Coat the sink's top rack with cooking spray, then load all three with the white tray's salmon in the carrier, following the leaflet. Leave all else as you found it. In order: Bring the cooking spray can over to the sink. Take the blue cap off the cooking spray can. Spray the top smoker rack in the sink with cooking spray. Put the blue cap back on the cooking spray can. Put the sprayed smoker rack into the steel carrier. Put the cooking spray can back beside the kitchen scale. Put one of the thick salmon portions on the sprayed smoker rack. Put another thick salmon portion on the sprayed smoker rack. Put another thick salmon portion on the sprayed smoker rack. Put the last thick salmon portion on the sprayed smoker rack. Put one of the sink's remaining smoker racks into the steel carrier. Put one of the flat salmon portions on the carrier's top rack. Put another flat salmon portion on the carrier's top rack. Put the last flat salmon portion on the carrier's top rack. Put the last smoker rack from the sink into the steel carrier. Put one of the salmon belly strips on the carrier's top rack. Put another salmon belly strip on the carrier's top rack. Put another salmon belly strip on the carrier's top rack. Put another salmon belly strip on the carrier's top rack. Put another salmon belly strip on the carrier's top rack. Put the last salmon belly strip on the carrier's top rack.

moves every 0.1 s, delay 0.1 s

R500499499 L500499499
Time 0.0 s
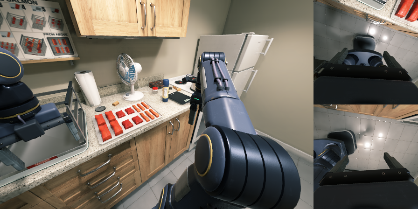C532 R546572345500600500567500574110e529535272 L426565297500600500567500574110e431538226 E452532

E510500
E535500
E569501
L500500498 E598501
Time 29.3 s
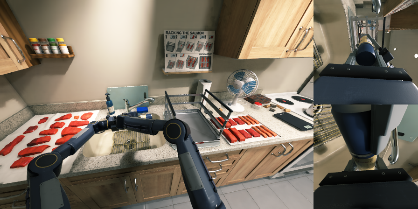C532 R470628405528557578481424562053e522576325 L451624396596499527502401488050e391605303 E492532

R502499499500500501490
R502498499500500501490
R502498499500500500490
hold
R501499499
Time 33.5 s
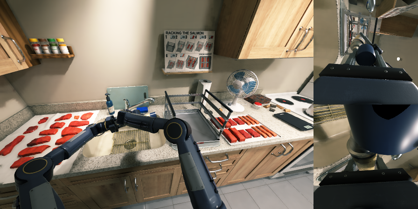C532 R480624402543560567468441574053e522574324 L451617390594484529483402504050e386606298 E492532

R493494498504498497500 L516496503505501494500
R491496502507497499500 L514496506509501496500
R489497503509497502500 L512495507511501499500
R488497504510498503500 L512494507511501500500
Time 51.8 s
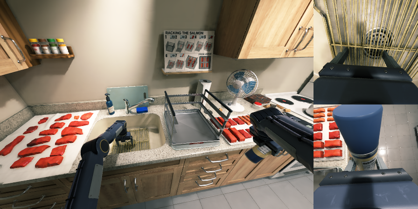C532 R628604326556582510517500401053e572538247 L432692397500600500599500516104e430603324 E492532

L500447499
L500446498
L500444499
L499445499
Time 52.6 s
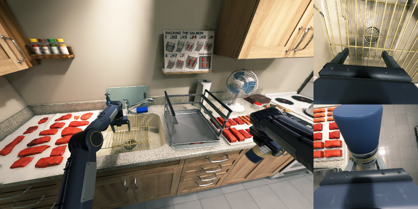C532 R628604326556582510517500401053e572538247 L432648396500600500598500518104e431582317 E492532

L516488466500480500500
L517495465500479499500
L516498466500479499500
R499499499 L517498465500478499500
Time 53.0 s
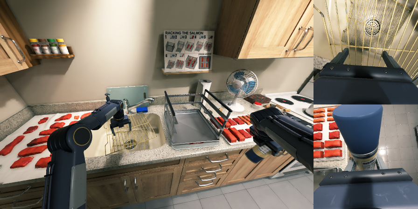C532 R628604326556582510517500401053e572538247 L439641383500600500588500547104e430566307 E492532

L517497464500478499500
L518497461500478499500
L519497458500479499500
L520497455500480499500
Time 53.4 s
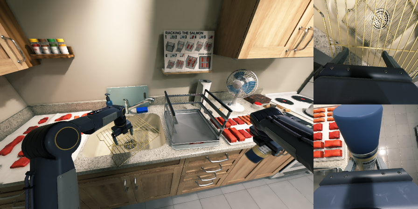C532 R628604326556582510517500401053e572538247 L447641367500600500567500574104e431554295 E492532

L521497452500481500500
L522497450500483500500
L521498449500487499500
L519498451500490499500
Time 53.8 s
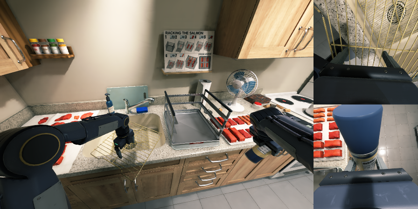C532 R628604326556582510517500401053e572538247 L456641347500600500542500591104e434544281 E492532

L519498449500491500500
L520498451500491500500
L524498452500490500500
L528498456500489500500
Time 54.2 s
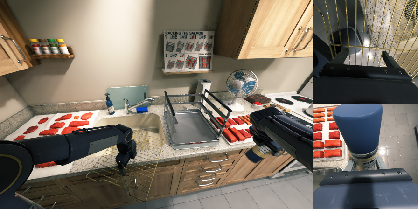C532 R628604326556582510517500401053e572538248 L465641325500600500527500596104e433538268 E492532

L531499461500488500500
L533499468500488499500
L534498473500487499500
L536498475500486500500
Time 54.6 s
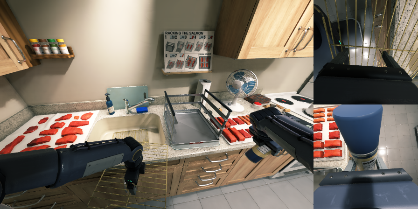C532 R628604327556582510517500401053e572538248 L478641308500600500508500600104e436536261 E492532

L534498477500487500500
L529498482501489500500
L517499489501493499500
hold
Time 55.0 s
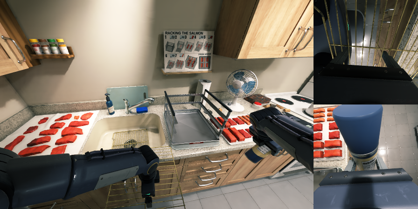C532 R628604327556582510517500401053e572538248 L493641299500600500488500599104e443535261 E492532

hold
hold
hold
L499498499501500501500
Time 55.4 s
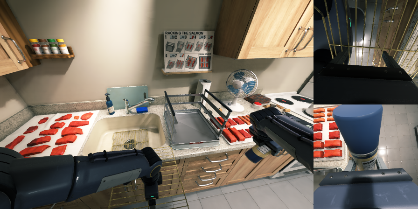C532 R628604327556582510517500401053e572538248 L495641298501600500486501599104e443535260 E492532

B500494499
B500484499
B500473498
B499462497
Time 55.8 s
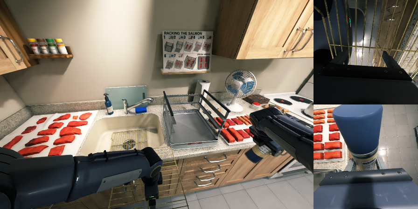C532 R628603327557582510517500401053e572538248 L495641298501600500486500599104e443535260 E492532

B499453496
B499446495
B499440495
B498436495
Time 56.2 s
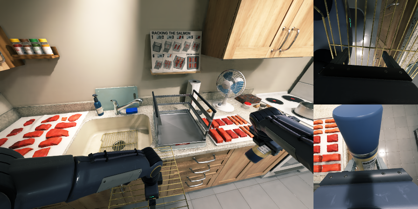C532 R628604327556582510517500401053e569538248 L495641298501600500486500599104e441535260 E492532

B498435494
B499435494
B499437495
B499442495
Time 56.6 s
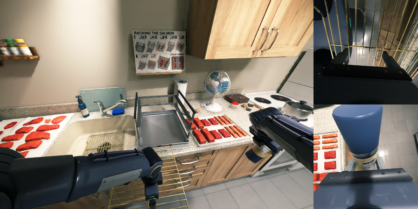C532 R628604327556582510517500401053e569538248 L494641298500600500486500599104e440535260 E492532

B499448495
B499458496
B499467498
B500478499
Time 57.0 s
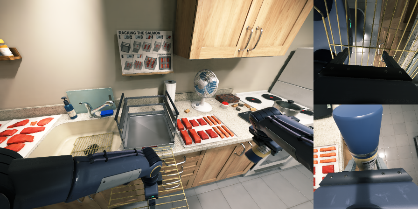C532 R627604327556582510517500401053e570538247 L494641298500600500486500599104e441535260 E492532

B500489499
hold
hold
hold
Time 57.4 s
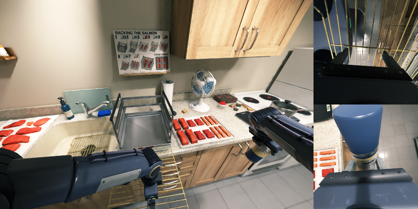C532 R628604327556582510517500401053e572538248 L494641298501600500486500599104e443535260 E492532

hold
hold
hold
hold
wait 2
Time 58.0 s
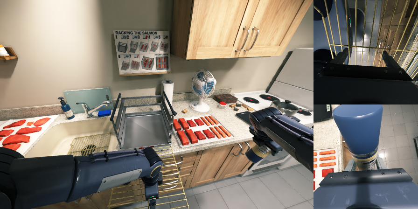C532 R628604327556582510517500401053e572538248 L494641298500600500486500599104e444535260 E492532

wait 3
B500501500
B500506501
B500516502
B500528503
B500538503
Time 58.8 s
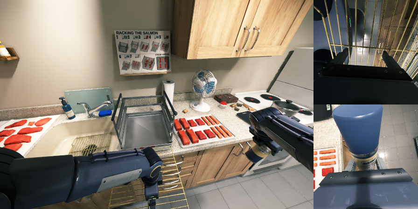C532 R627604327556582510517500401053e571538248 L494641298500600500486500599104e442535260 E492532

B500546504
B500553506
B500559506
B499563506
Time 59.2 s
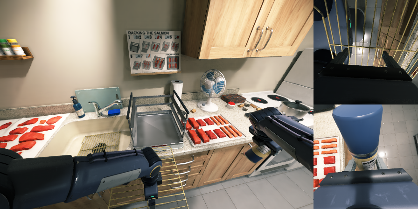C532 R628604327556582510517500401053e572538248 L494641298500600500486500599104e443535260 E492532

B499566507
B500566507
B500563507
B500561506
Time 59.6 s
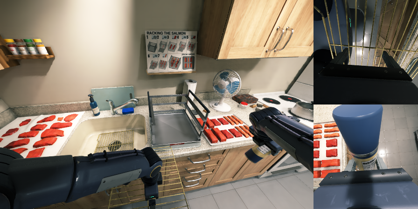C532 R628603327556582510517500401053e573538248 L495641298501600500486500599104e444535261 E492532

B500556506
B500548505
B499539504
B499530503
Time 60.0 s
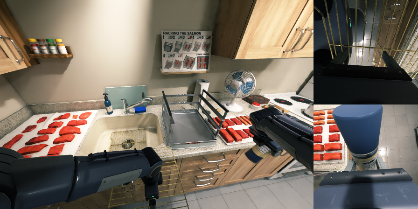C532 R628603327557582510517500401053e573538248 L495641298501600500486500599104e445535261 E492532

B500518502
B500509501
hold
hold
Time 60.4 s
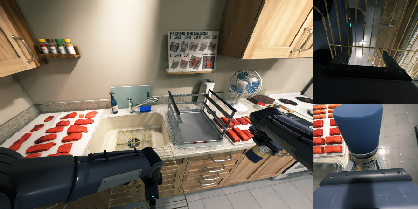C532 R628604327556582510517500401053e573538248 L495641298501600500486500599104e444535260 E492532

hold
hold
hold
hold
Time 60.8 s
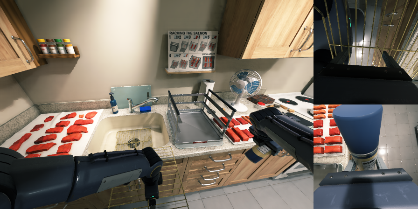C532 R628604327556582510517500401053e572538248 L494641298500600500486500599104e444535260 E492532

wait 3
L488499510501505500500
L476499523501509500500
L468499530501511500500
L466499532501512501500
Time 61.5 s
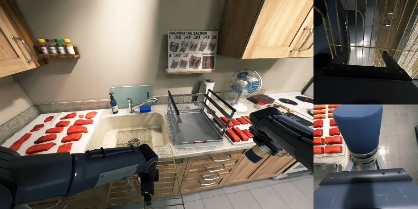C532 R628604327556582510517500401053e572538248 L490641303501600500494500600104e441536262 E492532

L465499534501513501500
L467499534501512501500
L468499536501511501500
L470499539501511501500
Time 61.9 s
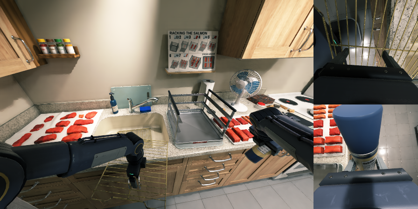C532 R628604327556582510517500401053e572538248 L475641318500600500513500599104e437537266 E492532

L473498542501511500500
L475498544501510500500
L476498545501509500500
L477498547502509500500
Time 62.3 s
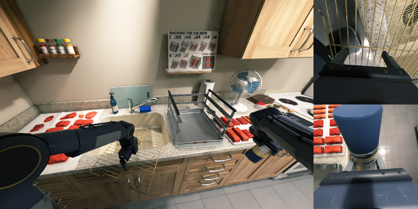C532 R628604327556582510517500401053e572538248 L463641336500600499530501595104e435541276 E492532

L479498546502509501500
L479498547502510501500
L480499547501513500500
L480499546501516500500
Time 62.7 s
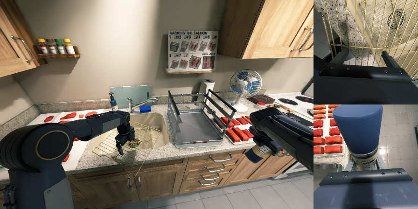C532 R628604326556582510517500401053e572538247 L454641357500600500544500590104e435548289 E492532

L483499542502518500500
L485498539502520500500
L488498535501521500500
L489499532501521500500
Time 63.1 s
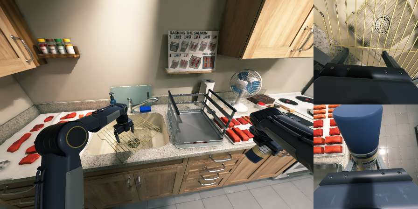C532 R628604326556582510517500401053e572538247 L446641376500600500567500574104e434559302 E492532

L490499530502521500500
L491499528502521500500
L492499527501521500500
L492500527501520500500
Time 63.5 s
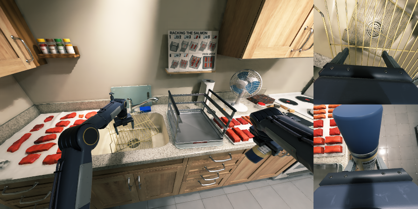C532 R628604326556582510517500401053e572538247 L442641390500600500588500547104e434572312 E492532

L493503521501515500500
L494506515501511500500
L496507513501510500500
L497511510501509499500
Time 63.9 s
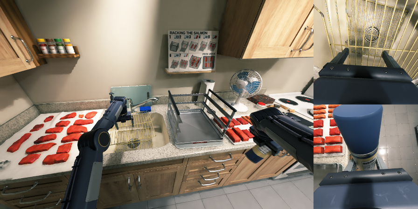C532 R628604326556582510517500401053e572538247 L439644399499600500597501524104e438587320 E492532

L498523505501505499500
L498533501501502500500
L499538498
L500540497
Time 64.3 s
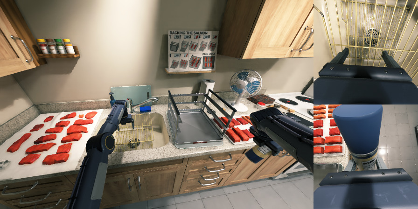C532 R628604326556582510517500401053e572538247 L438654402499600500599501515104e439596323 E492532

L500540497
L500540497
L500541497
L500540498
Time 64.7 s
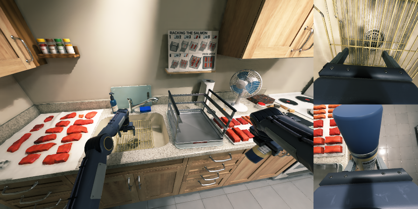C532 R628604326556582510517500401053e572538247 L438673402499600500599501515104e436599324 E492532

L500536497
L500532497
L500520498
L500512499
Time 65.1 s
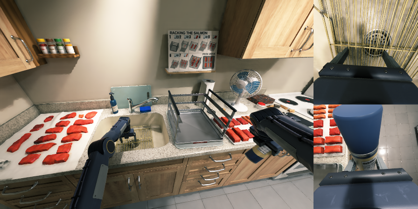C532 R628604326556582510517500401053e572538247 L438689401499600500599501515104e436607325 E492532

L500507499
L499506499500500499500
L499503499
hold
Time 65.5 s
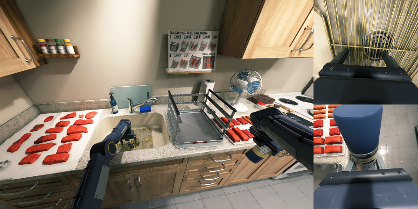C532 R628604326556582510517500401053e572538247 L438695401499600500599501515104e437611326 E492532

hold
L500499499
L500500499500500500510
hold
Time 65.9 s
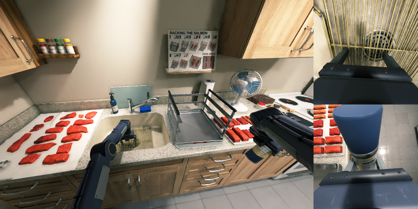C532 R628604326556582510517500401053e572538247 L439695401500600500599500515104e437612326 E492532

L499500499
hold
R497498499500499500500 L499498498
R483497501499494497500 L500489498
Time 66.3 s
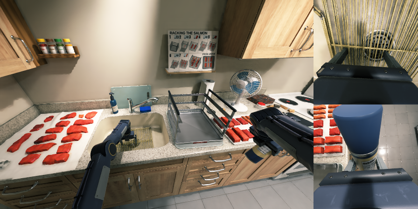C532 R628604326556582510517500401053e572538247 L438695401500600500599500515110e437613326 E492532

R467495503498488495500 L500477498
R453493505498482493500 L499463497
R445493507497478492500 L499453495
R441493508497477491500 L501447494
